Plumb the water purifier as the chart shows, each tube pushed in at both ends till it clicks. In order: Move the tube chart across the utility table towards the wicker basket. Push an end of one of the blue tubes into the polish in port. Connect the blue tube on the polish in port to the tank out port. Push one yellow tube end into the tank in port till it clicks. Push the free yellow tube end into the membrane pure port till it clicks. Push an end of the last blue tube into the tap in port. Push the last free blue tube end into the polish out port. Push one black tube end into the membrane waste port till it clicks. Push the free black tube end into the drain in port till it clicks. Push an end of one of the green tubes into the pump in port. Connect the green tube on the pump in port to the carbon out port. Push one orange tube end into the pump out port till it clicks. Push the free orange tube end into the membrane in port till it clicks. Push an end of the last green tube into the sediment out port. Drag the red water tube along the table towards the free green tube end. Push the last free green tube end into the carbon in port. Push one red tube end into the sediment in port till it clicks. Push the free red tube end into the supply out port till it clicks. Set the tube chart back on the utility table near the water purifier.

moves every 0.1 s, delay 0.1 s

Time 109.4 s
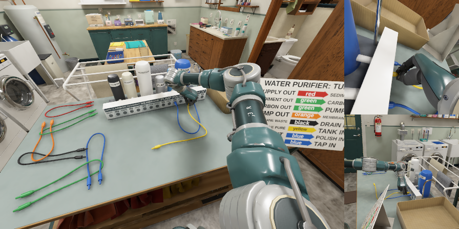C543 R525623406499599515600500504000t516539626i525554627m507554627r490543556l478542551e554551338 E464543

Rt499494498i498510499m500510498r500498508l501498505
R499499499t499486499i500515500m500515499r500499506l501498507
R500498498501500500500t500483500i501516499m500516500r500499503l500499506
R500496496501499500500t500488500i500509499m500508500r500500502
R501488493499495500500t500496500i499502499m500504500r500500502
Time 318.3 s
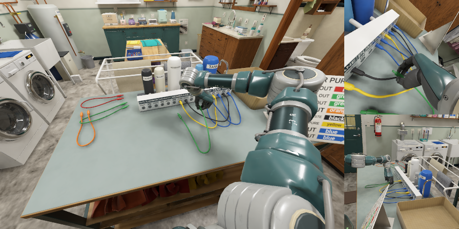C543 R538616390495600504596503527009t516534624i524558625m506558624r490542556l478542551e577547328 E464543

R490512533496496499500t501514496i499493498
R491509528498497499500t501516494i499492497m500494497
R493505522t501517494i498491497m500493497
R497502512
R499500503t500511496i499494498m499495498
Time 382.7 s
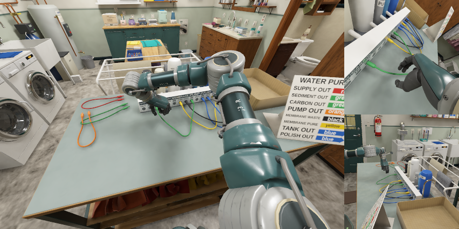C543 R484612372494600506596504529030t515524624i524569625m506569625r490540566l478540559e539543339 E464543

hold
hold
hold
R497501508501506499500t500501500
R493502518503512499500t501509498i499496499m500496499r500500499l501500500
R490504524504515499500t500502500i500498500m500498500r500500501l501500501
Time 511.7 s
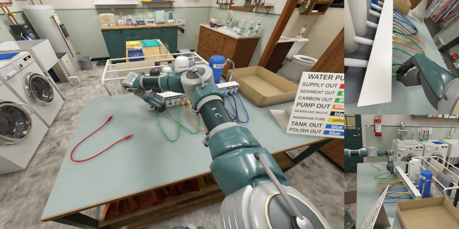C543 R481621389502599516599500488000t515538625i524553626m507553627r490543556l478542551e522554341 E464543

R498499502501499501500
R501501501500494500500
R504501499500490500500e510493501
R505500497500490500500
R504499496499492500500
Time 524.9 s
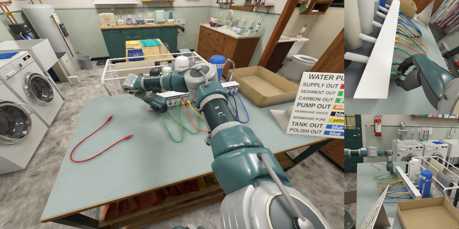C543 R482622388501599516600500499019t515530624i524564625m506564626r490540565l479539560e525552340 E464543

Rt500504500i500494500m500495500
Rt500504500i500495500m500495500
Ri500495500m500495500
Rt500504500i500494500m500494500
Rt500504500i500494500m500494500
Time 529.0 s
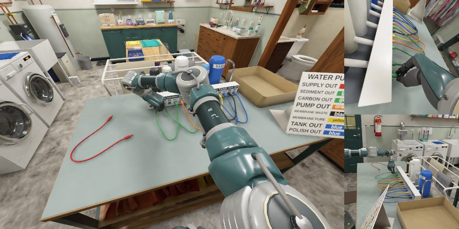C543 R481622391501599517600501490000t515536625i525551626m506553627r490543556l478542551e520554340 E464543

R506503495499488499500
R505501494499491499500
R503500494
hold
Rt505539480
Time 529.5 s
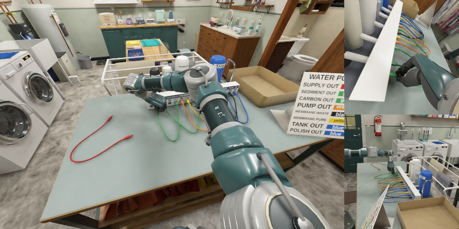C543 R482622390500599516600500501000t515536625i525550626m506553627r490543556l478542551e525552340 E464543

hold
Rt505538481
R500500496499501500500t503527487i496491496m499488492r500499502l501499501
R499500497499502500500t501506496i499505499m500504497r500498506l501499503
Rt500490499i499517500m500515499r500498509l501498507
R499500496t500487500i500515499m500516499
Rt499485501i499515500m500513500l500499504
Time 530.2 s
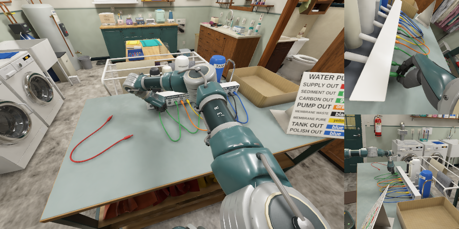C543 R482622390500599516600500499020t515530624i524564625m506566625r490541564l479540557e524553340 E464543

R499498497500499500500t500493500i500506500m500505500r500500502
R501488494499495500500t500499500m500500501l500500501
R503478488497490501500m500499500l500500501
R508476476496486501500m500499500e528481499
R511480465496483501500e533481498
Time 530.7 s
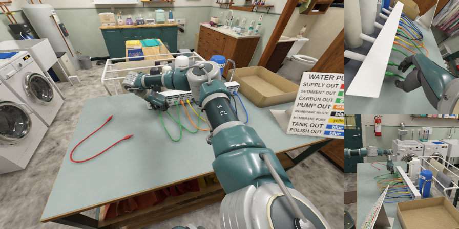C543 R483616385497599512599501512031t515524624i524570625m506570625r490541566l479539559e531547340 E464543

R512485463496484501500
R510489468496487501500
R506494480497493500500
hold
hold
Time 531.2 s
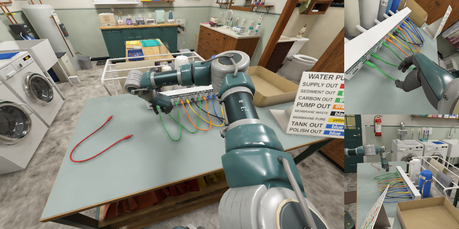C543 R487611372495600507595503530031t515524624i524570625m506570625r490541566l478539559e542543339 E464543

R499500499500500500500
hold
hold
hold
R496501509502506500500t500501500i500499500m500499500
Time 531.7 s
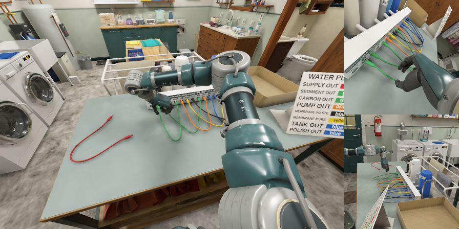C543 R487611373494600507596503529031t515524624i524570625m506570625r490541566l478539559e543543339 E464543

R493504519503512499500t501510498i499495499m500495498r500500499l500500499
R490506525504515499500t500502500i500498500m500498500r500499500l501500500
R489506527504516499500t500509498i499495499m500496499r500500499
R490506526504516499500t501518494i499490497m500491497r500500497l500500498
R492508523504514499500t500502500i500499500m500499500r499500500l500499500
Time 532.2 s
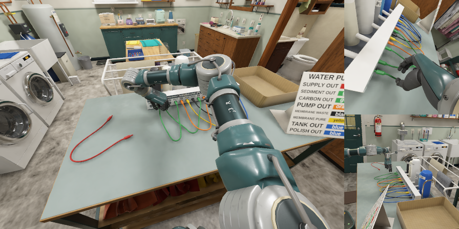C543 R482614386499599514600500502006t516540621i523560623m506561623r490540564l479539558e529547340 E464543

R495513515503509499500t501506498i500496499m500496499r500500499l500500499
R497517508t499488504i501505502m500504502r500500502l500500502
R499518503
R500515500
R500509499
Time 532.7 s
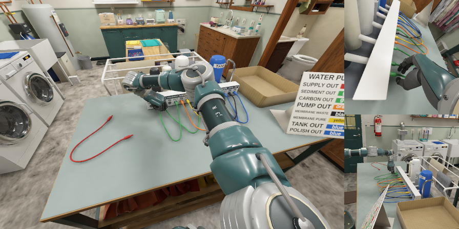C543 R481623390501599515600500497021t515529624i524565625m506565625r490540566l479539560e522553340 E464543

hold
hold
Rt500504500i500497500m500498500
Rt500506500i500495500m500496500
Rt500506500i500495500
Rt500505500i500495500m500496500
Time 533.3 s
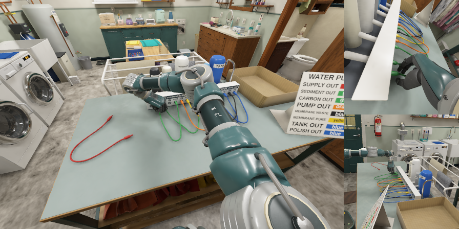C543 R481623390501599515600500497014t515533625i524562625m506562625r490540566l479539560e522553340 E464543

Rt500505500i500495500m500496500
Rt500505500i500495500m500496500
Rt500505500i500494500m500496500
Rt500505500i500494500m500495500
Rt500507500i500499500m500495500
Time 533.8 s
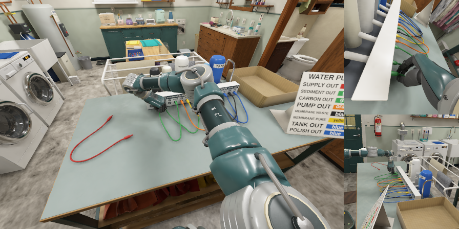C543 R481623390501599515600500497003t515538625i525555626m506557626r490540566l479539560e522553340 E464543

Rt500508499i499500499m500494499
Rt500503499m500493499
Rt500509497i499494499m500495498
Rt501518493i498490497m499491495r500500498l500500498
Rt502527489i497487495m499489493r500500497l501500497
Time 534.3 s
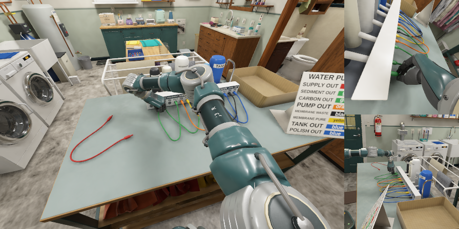C543 R481623390501599515600500497001t515539626i524554626m507555627r490540566l478539560e522553340 E464543

Rt503532486i496485493m498486492
Rt503532485i496484493m498485492r500500497l501501497
R500499499t504534483i496483492m499484491r500500497
Rl500500498
R501499498t505525489i497485494m503490495r500500497l500500498
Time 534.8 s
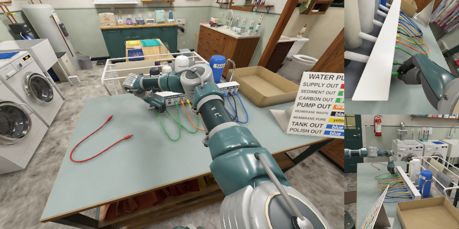C543 R481623390501599515600500497000t513544624i523555626m502552624r490540561l479540555e522553340 E464543

Rt504516494i499489496m504494497l500500498
R500499499t504517493i499488496r500501497l500501498
Rt503516494i498489496l500501498
Rl500501498
Rt503520492i496487495m500492496r499501499
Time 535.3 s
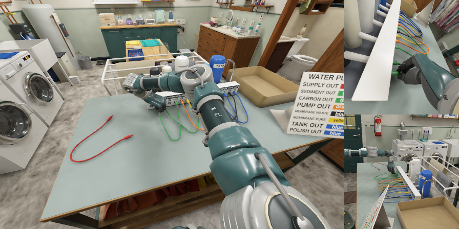C543 R481623391501599515600500497000t514544624i524555626m505552625r490541557l478541552e522553340 E464543

Rt503516494i497489496m500494497l500501499
Rt503517493i497488496m500493497
R499500498t502510496i499493497m500497498r500500502l500500501
Rt501496499i500503499m501506500r500499506l501498503
R498499498t501486500i500509499m501512501r500499505l500499505
R498499497t501484500i500510499m500511500l500499504
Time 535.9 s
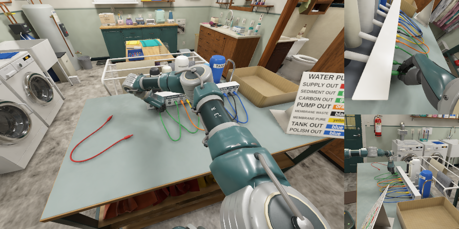C543 R481623391501599515600500497003t515540624i524558626m506558625r490541561l478540554e521553340 E464543

R498497497t501487501i500507500r500500502
R499496497t500495500m500502500r500500502l500500502
Rr500500502
Rr500500502l501500502
Rt500503500i500497500m500498500r500500502l501499502
Rt500504500i500494500m500495500l501499502
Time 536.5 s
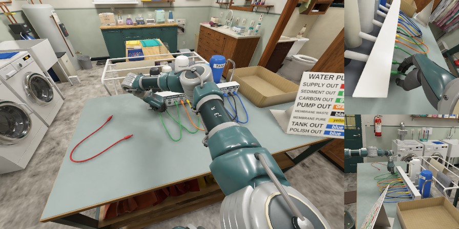C543 R480622390501599515600500497021t515529624i524565626m506565625r490540565l478540558e521553340 E464543

Rt500504500
Rt500504500i500494500m500495500
Rt500503500i500494500m500495500
Rt500503500i500494500m500495500
Rt500503501i500493500m500495500
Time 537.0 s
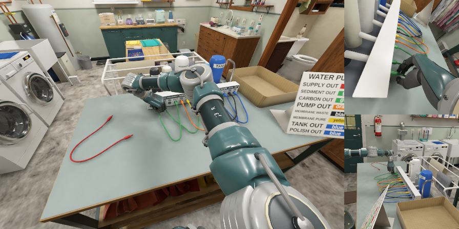C543 R480622390501599515600500497006t515535624i524556626m506557625r490540566l479539560e521553340 E464543

Rt500504500i500499499m500495500
Rt500505500i499500499m500494500
Rt500507500m500493500
Rm500492499
Rt500509497i499495499m499493497
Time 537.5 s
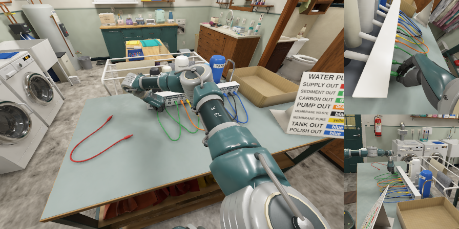C543 R480622390501599515600500497003t516536626i524555626m507554628r490540566l479539560e521553340 E464543

Rt501520492i498489497m498488493r500500498l500500498
Rt502529487i497485494m497483490r500500497
Rt501522492i498490496m499487493l501500497
Rt502525491i497489496m498486493r500500497
R500500500t502528488i497487495m496485492r500500497l501501498
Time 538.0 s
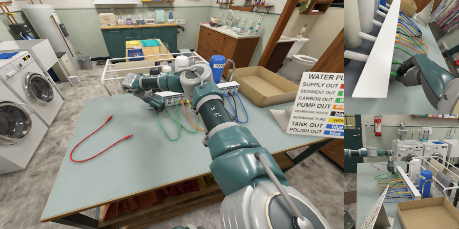C543 R480622390501599515600500497001t517537626i524553626m509552627r490540563l479539557e521553340 E464543

Rt502532486i496485494m496484491l501500498
R501499501t503535483i496484492m496482489r500500497l500500498
R501499501t503538481i495483492m497480488l500500498
Rt504540480i496482491m498479487r500501497l500500498
Rl500501498
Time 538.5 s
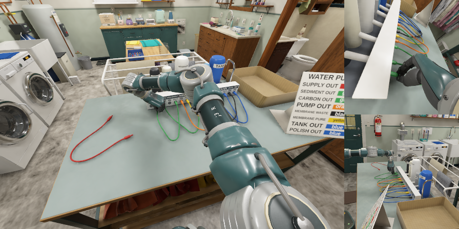C543 R481622390501599515600500497000t516539625i526550625m506551627r490540559l479540553e522553340 E464543

R499499501t504537481i493485493r500501498l500501498
Rr500501498
Ri494484492r500501499l500501499
Ri495483492r500501499
Rt505535481m498481489
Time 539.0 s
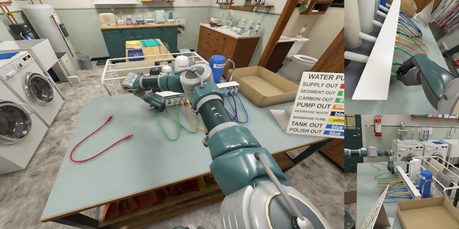C543 R481622391501599515600500497000t515540625i525551625m506551626r490542556l478541551e521553340 E464543

Rt503526488i496490495m499489492r500500501l500500501
R499499499t501505496i499503499m500503497r500499506l500499503
R498499499t500491500i501513501m501513499l501498507
R498499498t500487500i501514500m503514500r500499504
R499498497t501487501i500512500m502512501r500500502
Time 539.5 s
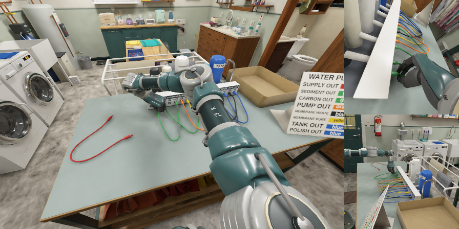C543 R480622390501599515600500497013t515534624i525562626m506562625r490541562l479539557e521553340 E464543

R500497497t500503501i499495500m501497501r500499504l500500502
Rt500507500i500496500m500495500l500500502
Ri500494500m499494500
Rt500507499i500494499m499493499
Rt500505500
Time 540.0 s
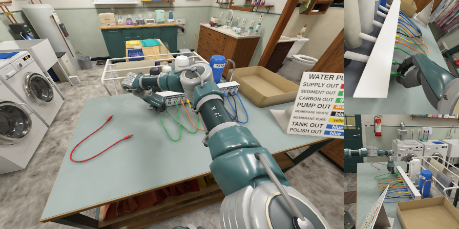C543 R480622390501599515600500497005t515538624i524557625m506558626r490540566l479539560e522553340 E464543

Ri500494500m500494499
Rt500505500i499500500m500494499
Rt500507500i499501500m500493499
Rm500493499
Rt500508497i500496499m500494497
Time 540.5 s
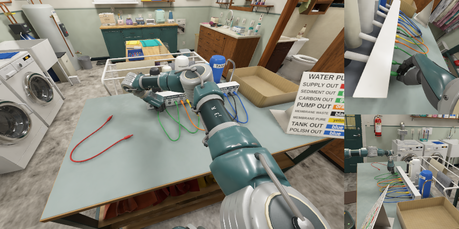C543 R480622390501599515600500497003t516539626i523557626m507557628r490540566l479539560e522553340 E464543

Rt501518493i499490497m499489494r500501498l500500498
Rt501523492i498487497m499485493r500500497l501500497
hold
Rt501525491i497489496r500500497l501501497
Rt501529489i497488495m497484492r500500497
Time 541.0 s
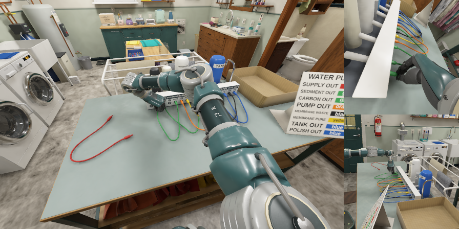C543 R480622390501599515600500497001t516539626i524554626m508555628r491540563l479540557e521553340 E464543

R500500500t502532487i496486494m497483491l500500498
R501500500t503535484i496484493m499481489r500500497l500500498
R501500499t505537483i496484493m501480489l500500498
R501500500t505540480i497481491m500479487r500501497l500501498
Rt505541479m499479487l500501498
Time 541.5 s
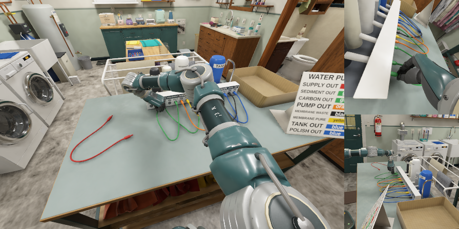C543 R481622391501599515600500497000t514539626i519553626m506554627r491540558l479540553e522553340 E464543

R501500499i500481491r499501498
Rt504536484i500484493m499482490r499501499l500501499
Rt502531487i500487494m498484491r499502500
Rt501525491i499491496m499486493r500501501l500500501
R499500500501501500500t502519494i499494498m501489495r500500502
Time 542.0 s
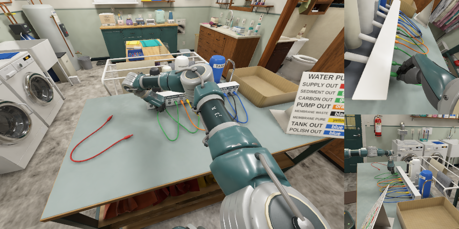C543 R481622391501599515600500497000t515539626i524551625m505555628r490542557l478542552e522553340 E464543

R497502503501504500500t501514496i498497499m501491496r500499503l501499502
R495503508501508501500r500499503l501499503
R494502511502511501500r500499503
R495502513503511501500t500515495i499494498m499490495l500499502
R495501513
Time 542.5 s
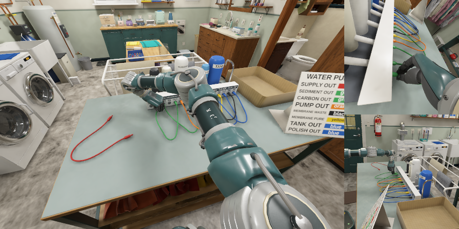C543 R479622393503599516599500483001t515540626i523555626m507555628r490541561l479540555e515556341 E464543

R496501511502503501500t501514496r500500501
R496501510
R496500510
R497500510
R498499510
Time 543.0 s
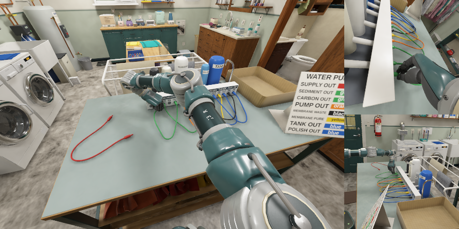C543 R479621394503599516598500481000t515541626i524557627m507556628r490541562l478540556e513556341 E464543

hold
R498499509
hold
R496500508
hold
R496501507502498500500
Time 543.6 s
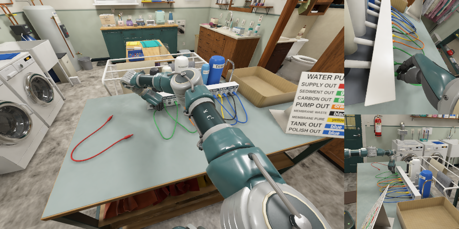C543 R478621394503599516598500481001t515541626i524557627m507556628r490541562l478540556e513556341 E464543

R500503505501492500500l501500501
R504505503500486500500
R505505501500487500500
R504504500500491500500
R502504500500495500500
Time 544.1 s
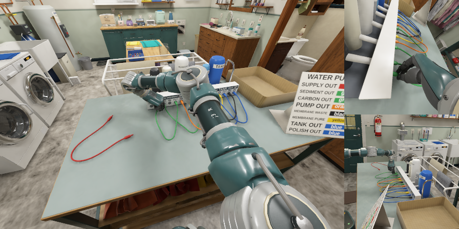C543 R480621392501599516600500496000t515540626i525555627m507556628r490541562l479540557e520553341 E464543

hold
hold
Rt501516495i498491497m499489495
R501503501500501500500t501517495i498490497m499488495l500500499
R498504503501506500500t501518494m498488494r500500499
R495504506502512501500i497490497m498488494
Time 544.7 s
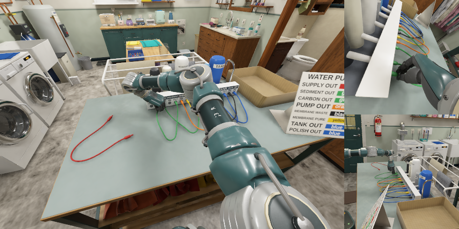C543 R480621392501599516600500496000t515540626i525554627m507555628r490541562l479540556e520553341 E464543

R494504510502514501500t501515495i498492497m499489495
R494504512502512501500t502515495
R495503512502507501500t502516495i497490497
R496502511t502518495m499488495
Rt502519494i496487496m499487494
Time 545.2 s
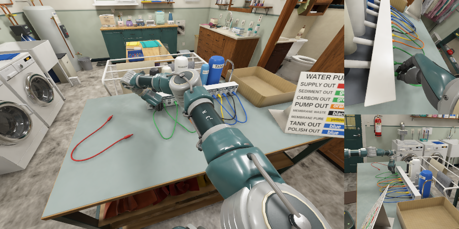C543 R478621394503599516598501480001t514541626i525557628m507555628r490541562l479540556e513556341 E464543

R497501510
Rt502521493i497485495m499486493r500501499
R498501510m498485493l500500499
R498500510t501515495i498487496m499488495
Rt501513496i498488496m499489495
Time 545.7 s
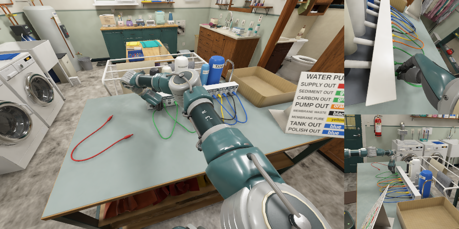C543 R478621394503599516598500480000t514542626i525558628m506556628r490541561l479540555e512556341 E464543

R496500509r500499501l500500501
R495500508
hold
R496501506502499500500
R501503502501492500500r500500501
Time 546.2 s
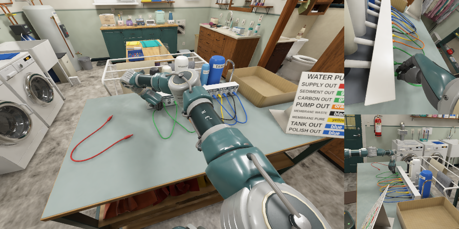C543 R478621394503599516598500480000t514541626i526557627m506556628r490540562l478540556e512556340 E464543

R506505497500485500500
R508505495499485500500t502515496m500488495
R506503494499490499500t502517495i496489497
R504503495499495499500t501519494m499486494r500500499
Rt501520494i496490497m498486493
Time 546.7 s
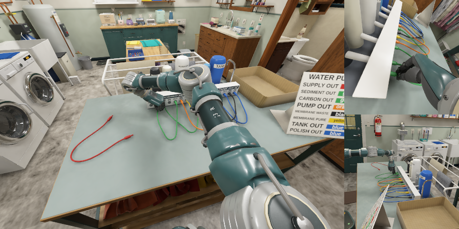C543 R480622392500599516600500499000t516539626i525553626m507556629r490540562l478540556e521553340 E464543

Rt501522493i497490497m498485493r500501499l501500499
Rt501520494m498487493
R501503497t500516495i498493497m499488494
Rl500500501
Rr500500501
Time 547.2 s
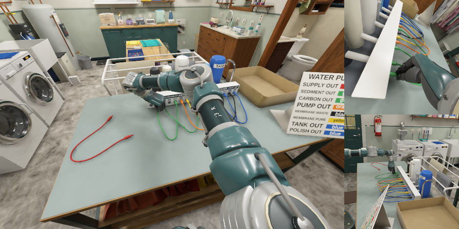C543 R480622392500599516600500499000t516539627i525553626m508555629r490541561l479540556e521553340 E464543

Rt500516495i498493498m498489494
R501503499500501500500t499509497i498498499m498495495r500499501l500500501
R500503500500502500500t499496499i499508500m498506497r500500502l500500502
Rt499487498i499516500m499513497l500499503
R499503498t500486498i502517499m499515499r500500502l500500502
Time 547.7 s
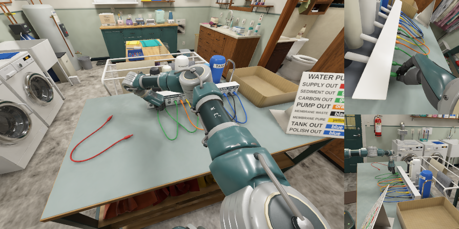C543 R480622392500599516600500497009t515535626i524558626m507560626r490541564l478539558e521553340 E464543

R499501497i500512499m500509500r500500502
R499497495t500495499i500505499
R500487492499495500500t500499500i499501500r500499501
R503477487497490501500
R508475476496486501500
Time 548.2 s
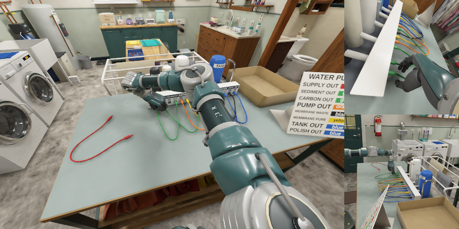C543 R480618389499599514600500504030t515524624i524570625m507569626r490540566l478539559e525550340 E464543

R511480466496484501500e536480499
R511485463496484501500
R509488467496487501500
R505493480497492501500
hold
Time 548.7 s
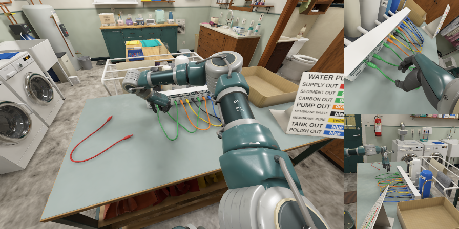C543 R485611375494600507596503528030t515524624i524569626m507569626r490540566l478540559e540543340 E464543

hold
R499500498
hold
hold
hold
